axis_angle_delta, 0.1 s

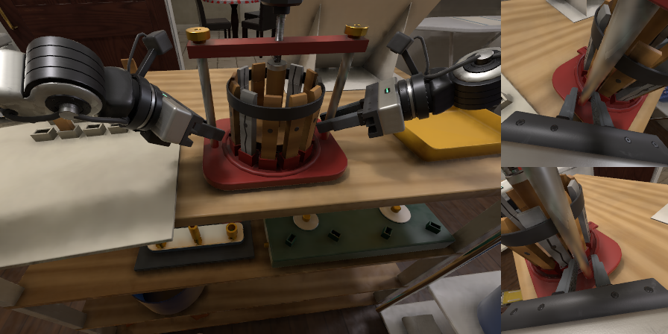R 490 -104 60, 27 80 -53, 95 -32 0, 27. L 441 111 61, 57 -51 -65, -66 -75 0, 27. Base. Head 5 44. Camera 122 8 283, 71 7 -70, 10 -100 0

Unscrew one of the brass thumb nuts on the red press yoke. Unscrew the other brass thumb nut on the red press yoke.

right position: 0.0 -0.1 0.1; rotation: 0.19 -0.24 0.95 0.2
left position: -0.1 0.0 0.1
base: 0.0 0.0 0.0
head: 0.1 0.0
